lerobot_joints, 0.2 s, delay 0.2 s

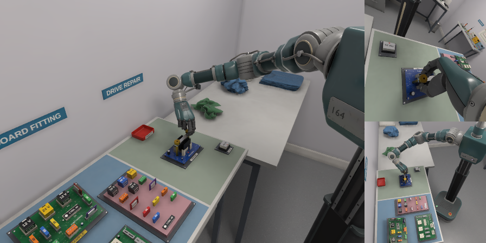R joints -6 66 -1 66 100 -94 -125, 310 -514 101, 0 -1 -100, -16 99 -1, 25, tips 14 28 124, 24 68 125, 6 68 125, -11 43 56, -22 42 51. Torso joints 888. Base. Camera 542 304 681, -21 -82 -53, -97 24 1
{"j1.pos": -6.3, "j2.pos": 65.5, "j3.pos": -0.9, "j4.pos": 66.1, "j5.pos": 100.3, "j6.pos": -94.0, "j7.pos": -125.0, "grip.pos": 26, "thumb_x.pos": 14.3, "thumb_y.pos": 27.7, "thumb_z.pos": 123.5, "index_x.pos": 24.3, "index_y.pos": 67.9, "index_z.pos": 125.4, "middle_x.pos": 5.7, "middle_y.pos": 67.6, "middle_z.pos": 124.9, "ring_x.pos": -10.5, "ring_y.pos": 42.7, "ring_z.pos": 55.9, "little_x.pos": -22.2, "little_y.pos": 42.2, "little_z.pos": 50.6, "t1.pos": 888.4, "forward.pos": 0.0, "left.pos": 0.0, "turn_left.pos": 0.0}

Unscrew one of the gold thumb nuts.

{"j1.pos": -38.1, "j2.pos": 58.0, "j3.pos": 29.2, "j4.pos": 83.0, "j5.pos": 103.2, "j6.pos": -63.3, "j7.pos": -80.2, "grip.pos": 31, "thumb_x.pos": 15.2, "thumb_y.pos": 24.2, "thumb_z.pos": 124.5, "index_x.pos": 24.2, "index_y.pos": 69.9, "index_z.pos": 125.4, "middle_x.pos": 5.7, "middle_y.pos": 69.3, "middle_z.pos": 125.3, "ring_x.pos": -9.5, "ring_y.pos": 39.7, "ring_z.pos": 58.9, "little_x.pos": -21.3, "little_y.pos": 39.2, "little_z.pos": 53.6, "t1.pos": 888.4, "forward.pos": -0.2, "left.pos": 0.1, "turn_left.pos": 0.0}
